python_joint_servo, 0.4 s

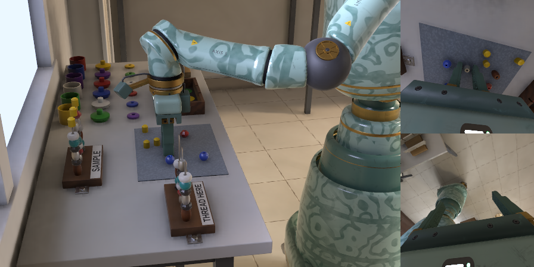R joints 2 120 20 136 -88 90 -157, 334 -307 276, 0 0 -100, 0 -100 0, 110. L joints 51 40 -36 77 92 -120 65, 547 364 17, 0 0 -100, 12 -99 0, 23. Torso joints 282. Camera 501 1329 520, -2 -90 -44, -100 2 -1
right.servo_j([0.028, 2.100, 0.353, 2.368, -1.537, 1.579, -2.739])
right.gripper.move(0.110)
left.servo_j([0.890, 0.694, -0.622, 1.352, 1.602, -2.089, 1.135])
left.gripper.move(0.023)
torso.move(0.282)

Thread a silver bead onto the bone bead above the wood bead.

left.servo_j([0.889, 0.695, -0.622, 1.355, 1.603, -2.089, 1.136])
left.gripper.move(0.000)
